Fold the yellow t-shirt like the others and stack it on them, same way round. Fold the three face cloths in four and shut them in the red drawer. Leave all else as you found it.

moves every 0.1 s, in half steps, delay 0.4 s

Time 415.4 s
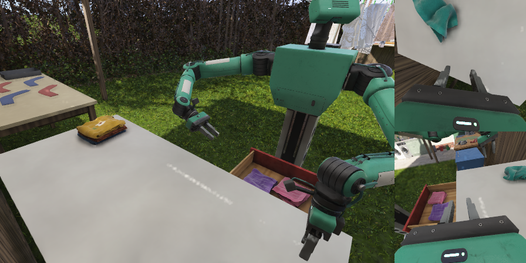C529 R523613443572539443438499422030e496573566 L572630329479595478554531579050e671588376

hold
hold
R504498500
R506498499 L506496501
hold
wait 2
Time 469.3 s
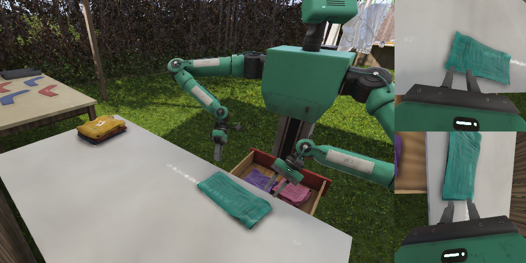C529 R527643437492579439468440427053e476561536 L575648398444577471431476569051e682601360

R488496464523474497500e505472442 L488494515506502485500
R488494464522474499500e505476444 L484496518506502487500
R490494463522474499500e507492442 L480498518506502487500
R490494463521474496500e509492441 L476500517504502486500
R492496467521474496500 L476504517504502486500
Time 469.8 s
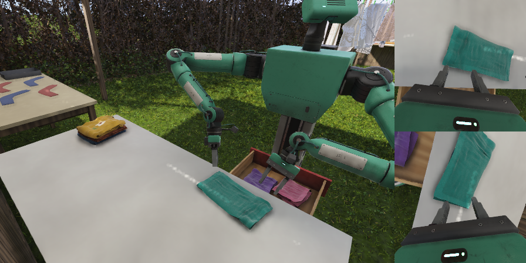C529 R524642428506589455486456411056e476550524 L573646401454585475429481568056e674599358

R490494465523472497500 L476504517503502488500
R494496465523472497500 L474506517503502488500
R502502466518472500500 L474506517503502488500
R510508467512470501500 L476506517503502488500
R520514466510468503500 L476506517503502488500
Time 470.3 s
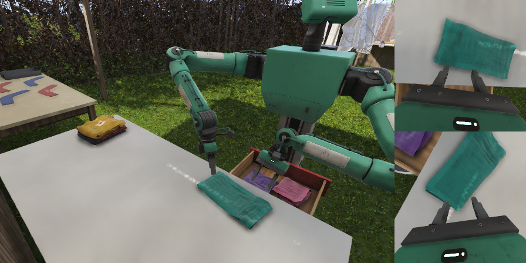C529 R520640417518596477508475403056e478546509 L567646405465591480428488569056e661599359

R528520467507468505500e529516427 L474506517501502488500
R528522467507468505500e530518431 L476506515501502488500
R528520467507468505500e532520435 L476506515503504488500
R528520467507466505500e536520434 L476508515503504488500
R526520467507468505500e538520434 L478512515503502488500
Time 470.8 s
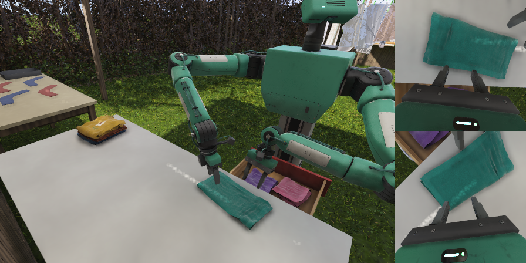C529 R522643407521598497536490407056e483549491 L559649410475595483429494570056e648600362

R523524473506472503500 L484516512503500492500
R519526478506476503500 L489518509
R512528487502486502500 L495518505
R507528495500496502500 L500514502
R502516500
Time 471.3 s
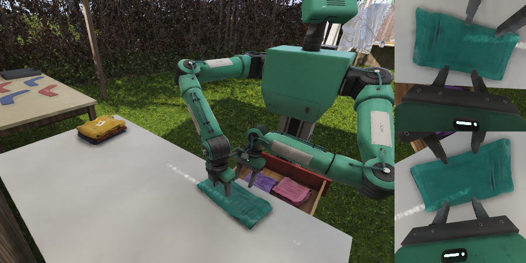C529 R530649398516598510563498422056e492554473 L552652413486598487430500571056e636600366

hold
L502498502
hold
R500500502 L502500502
R500510500 L500510500500502500500
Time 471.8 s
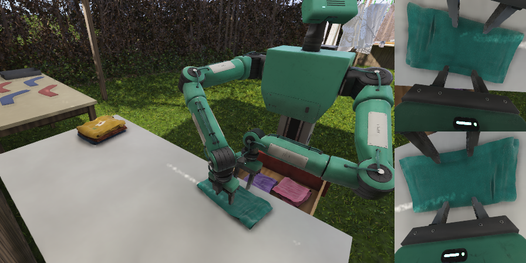C529 R532656395513598514570500428056e497559466 L551655414487598487430500571056e635602368

R500518500 L500520500e500502502
R502522502 L502524502
R502520502498500500500 L502520502
R502512502 L502512502
hold
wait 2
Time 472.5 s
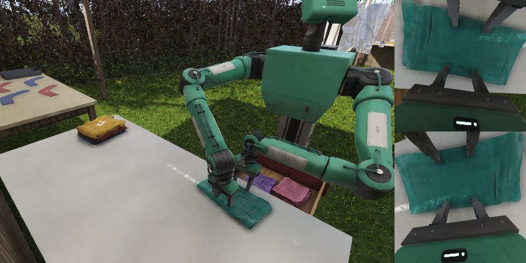C529 R531659395513598513569500428056e498562466 L551659414486598487430500572056e635603368

L502500500
R502502502 L502502500
R502504502 L500504500
R502506502 L500504502
R502506502 L500504502
L500504500
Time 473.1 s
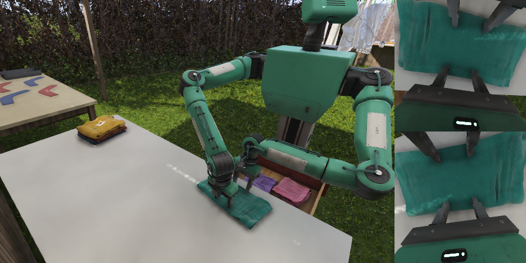C529 R531661395514598513569500428056e498563466 L551661414486598487430500572056e636604369

L500504500
hold
R502504502
L500502500
R502504502500500500492 L500504500500500500492
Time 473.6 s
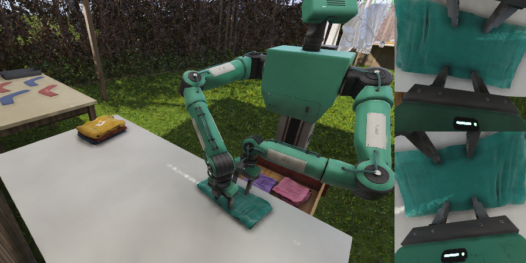C529 R531662395513598513569500428056e498564466 L551663414486598487431500572056e636604369

hold
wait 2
R502504502500500500493 L502502500500500500493
L502504500
hold
hold
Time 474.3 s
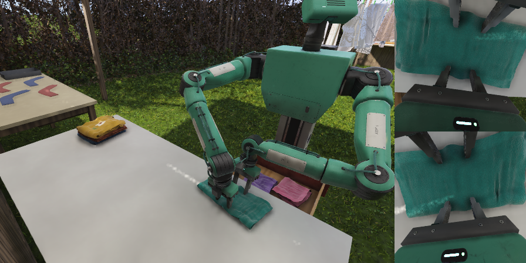C529 R531662395513598512569500428048e498564466 L551663414486598487431500572048e635605369

R502504502502500500493 L502504500498500500494
hold
hold
hold
R502504502500498500494 L502504500500500498492
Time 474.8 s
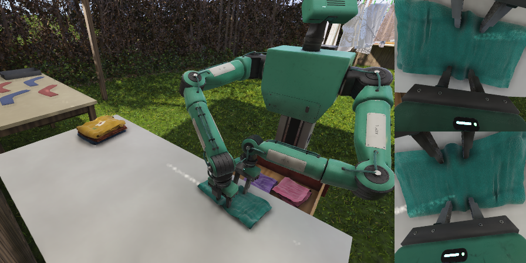C529 R531662395513598513569500428035e498564466 L551663414486598487431500572036e636605369

hold
L502504500500500500500
hold
R502506502500500500492 L502504498500500500494
hold
R500504504
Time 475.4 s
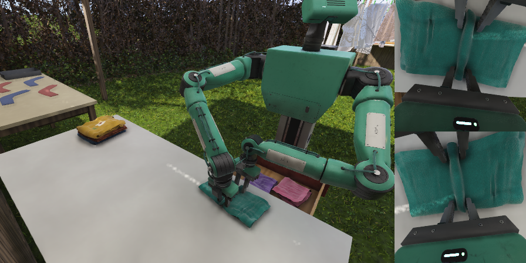C529 R532662395513598513570500429030e498564466 L551663414487598487431500572029e635604369

hold
R502504502500500500493 L502504500500500500492
hold
hold
hold
R502504502500500500491 L502504500500500500492
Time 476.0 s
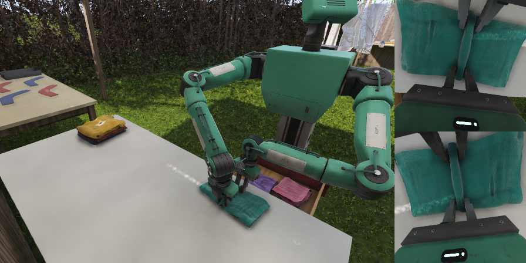C529 R532662395513598513570500428022e498564466 L551663414486598487431500572023e635605369

R502506502500500500491 L502504500500500500492
R500504502500500500494 L502504500500498500494
R500504502500500498494 L502504500500498500494
R502506502500500498495 L502504500500500498494
R502504502500500500495
R500504502500500500495
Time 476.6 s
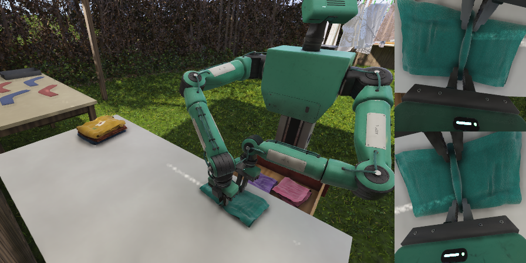C529 R532662395513598513570500428012e498564466 L551663414486598487431500572013e636605369

hold
hold
hold
R502506502
hold
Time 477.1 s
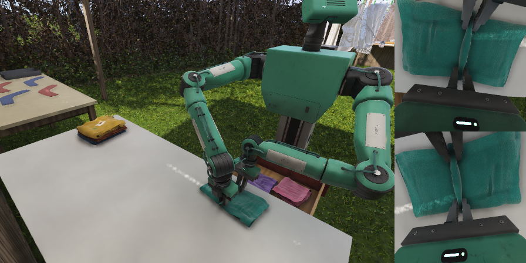C529 R532662395514598513570499428010e498564466 L551663414487598487431500572012e635605369

hold
R502494502 L502494498
R502482502502500502500 L502480498
R500468502 L502466500498498502500
R502456502 L502458502
R502452504 L502454502
R500452502e498470500 L502450502
R502452500 L500450502
R502450500 L500452502
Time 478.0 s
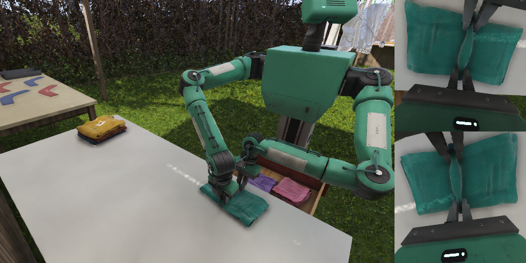C529 R531659395513598513570501428009e497562467 L551659414486598487430500572012e635603368

R502450502 L502452502
R502450502 L502450500e491474491
R502452502 L502450500e491474491
R502452502 L502452500e491476493
R502454504500508500500 L504454500500506498500
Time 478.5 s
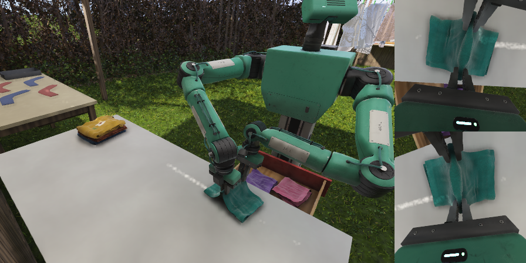C529 R532646395513598513570500428009e495554469 L551646414486598486430500572012e633598367

R501458508500516500500 L506456499500514500500
R501466512500522500500e495476511 L511464495500520500500
R498470514500526500500e492480515 L511470493500526500500
R498472514502528500500e492486515 L511472493500528500500
R500474514502528500500 L513474494500528500500
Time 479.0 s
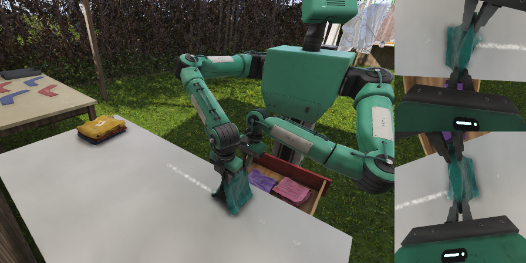C529 R532633396513598513568500427009e494547471 L551633413486598487432500573012e631592364

R500474514500528500500 L513474494500526500500
R500474514500528500500 L513474494500526500500
R502480516500526500500 L513480494500528500500
R504486517500526500500 L513484495500528500500
R508492519500528500500e494486515 L511490495500528500500
